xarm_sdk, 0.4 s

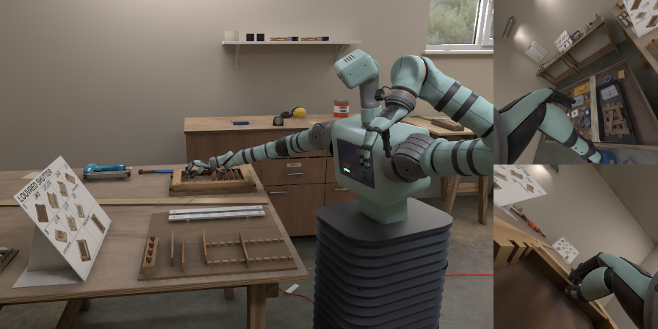R 486 -743 847, 64 -17 -75, 72 -22 66, 1, tips 13 32 104, 20 46 106, 6 46 105. L 342 373 1200, 0 0 -100, -94 -34 0, 81, tips 13 10 103, 18 -89 104, 3 -90 105. Base. Camera 940 1082 1441, -36 -89 -28, -93 38 0
right.set_servo_cartesian([485.8, -743.5, 847.0, 138.4, -1.1, 74.1])
right.set_gripper_position(14)
right.move_thumb(12.6, 32.1, 104.3)
right.move_index(20.3, 45.8, 105.6)
right.move_middle(6.0, 46.3, 105.2)
left.set_servo_cartesian([342.0, 372.8, 1200.5, 179.7, -0.1, -70.2])
left.set_gripper_position(850)
left.move_thumb(12.7, 10.3, 103.3)
left.move_index(17.8, -89.1, 104.3)
left.move_middle(3.4, -89.5, 105.2)
base.move(0.0, 0.0, 0.0)

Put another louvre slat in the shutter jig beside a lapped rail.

right.set_servo_cartesian([486.0, -743.4, 847.1, 138.4, -1.1, 74.1])
right.set_gripper_position(41)
right.move_thumb(12.5, 30.6, 104.4)
right.move_index(20.3, 47.6, 105.8)
right.move_middle(5.8, 48.1, 105.4)
left.set_servo_cartesian([342.2, 373.0, 1200.4, 179.8, -0.1, -70.2])
base.move(0.2, 0.0, 0.0)
